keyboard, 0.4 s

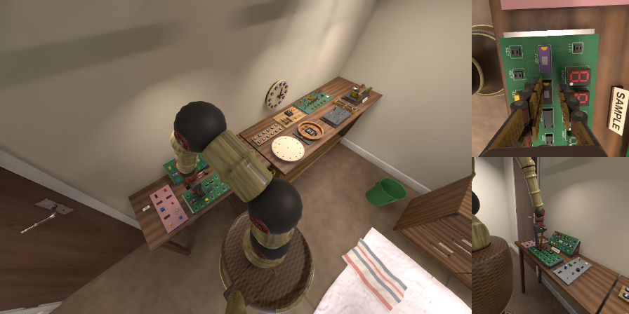R -221 881 381, 0 100 1, -63 -1 78, 23. Base. Camera 959, 0 81 59, 100 0 0

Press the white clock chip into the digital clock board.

> a91 r5 s20 z6
